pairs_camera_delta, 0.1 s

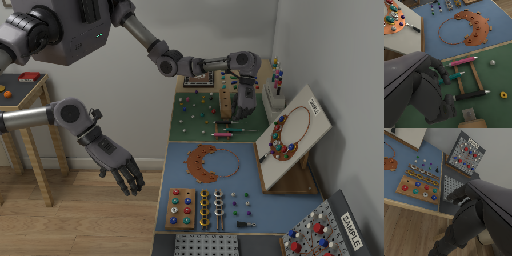R -192 138 933, 1 83 55, 93 20 -32, 96, tips 15 -12 123, 26 105 124, 5 106 125, -16 106 122, -40 102 103. L 167 -47 1386, -30 67 67, -15 -73 67, 8, tips 15 -30 108, 22 -63 110, 5 -43 75, -11 -40 66, -27 -38 60. Base. Camera 777, -1 -83 -55

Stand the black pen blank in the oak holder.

R: position x=+0 y=+0 z=+0 | L: position x=-2 y=+8 z=+8 thumb thumb_x=+0 thumb_y=+0 thumb_z=+0 index index_x=+0 index_y=+0 index_z=+0 middle middle_x=+0 middle_y=+0 middle_z=+0 ring ring_x=+0 ring_y=+0 ring_z=-1 little little_x=+0 little_y=+1 little_z=+0 | base forward=+0 left=+0 turn_left=+0.0
